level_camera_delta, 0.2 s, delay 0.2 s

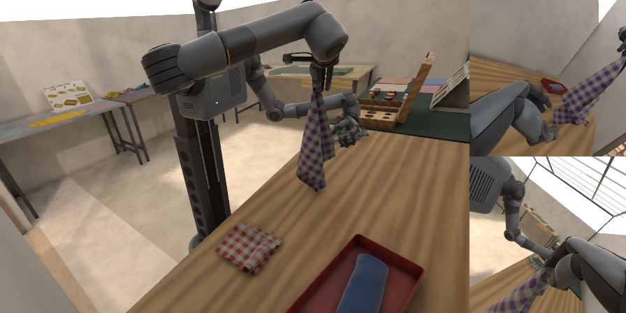R 238 183 740, 11 94 33, 31 -35 89, 0, tips 13 41 123, 24 49 124, 6 51 126, -13 48 121. L 376 427 886, -87 30 -40, -42 0 91, 40, tips 17 -19 123, 26 -75 125, 6 -75 125, -15 -75 121. Base. Camera 1379, -5 47 88, 99 11 0

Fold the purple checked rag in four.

R500500500500500500501t507525488i499485493m500490494r500500500 L500500500500500500501t500499500i500499500m500500500r500501500 B500500500
